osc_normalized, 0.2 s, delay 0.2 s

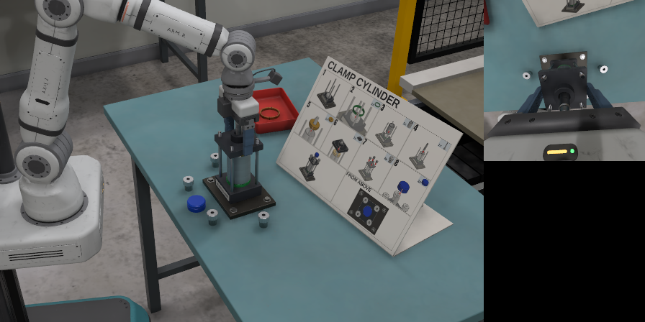R 512 -95 159, 0 0 -100, 32 -95 0, 84. Camera 336 -1386 1027, 12 81 -58, 99 -14 0

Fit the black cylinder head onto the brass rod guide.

[-0.002, 0.000, -0.004, 0.000, 0.000, 0.000, -0.26]
